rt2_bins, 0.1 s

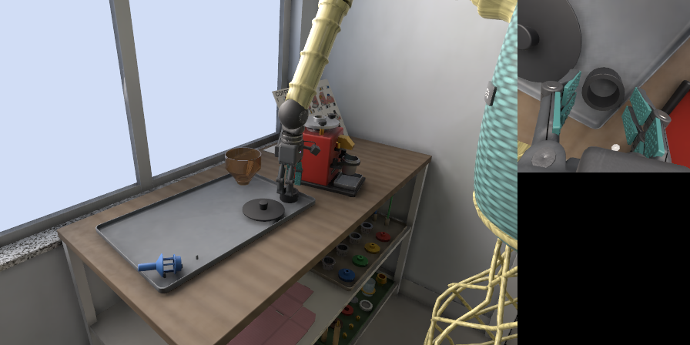R 617 -305 834, 0 -1 -100, 0 -100 1, 69. Base. Camera 301 628 1327, 38 -83 -42, -91 -42 1

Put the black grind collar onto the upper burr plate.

0 128 128 126 128 128 128 98 128 128 128
